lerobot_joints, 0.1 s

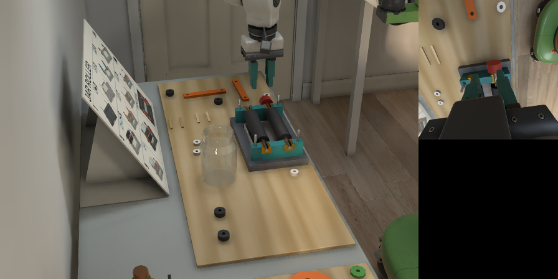R joints 68 97 -93 125 -86 83 -40, 659 -39 116, 0 0 -100, -99 -11 0, 31. Torso joints 330. Base. Camera 884 1283 796, -6 -84 -54, -100 8 -3
{"j1.pos": 68.0, "j2.pos": 97.5, "j3.pos": -93.3, "j4.pos": 125.3, "j5.pos": -85.7, "j6.pos": 83.2, "j7.pos": -39.5, "grip.pos": 33, "t1.pos": 330.4, "forward.pos": 0.0, "left.pos": 0.0, "turn_left.pos": 0.0}

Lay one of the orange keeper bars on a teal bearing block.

{"j1.pos": 74.8, "j2.pos": 96.1, "j3.pos": -95.1, "j4.pos": 121.0, "j5.pos": -87.3, "j6.pos": 82.5, "j7.pos": -50.8, "grip.pos": 32, "t1.pos": 330.4, "forward.pos": 0.2, "left.pos": 0.2, "turn_left.pos": 0.0}
